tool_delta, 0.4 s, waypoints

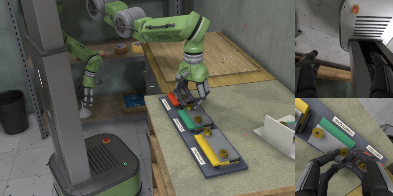R 121 541 889, 0 100 0, -81 0 59, 19, tips 19 -16 146, 18 18 146, -18 8 143, -18 -5 143. L -422 913 1579, -36 91 -22, 53 0 -85, 126, tips 18 74 147, 18 -74 147, -18 -74 147, -18 74 147. Base. Camera 1465, -3 50 86, 100 5 0

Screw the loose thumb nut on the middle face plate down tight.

R506486500500500607485t500509497i500488496m500495498r500505498 L500500500 B500500500
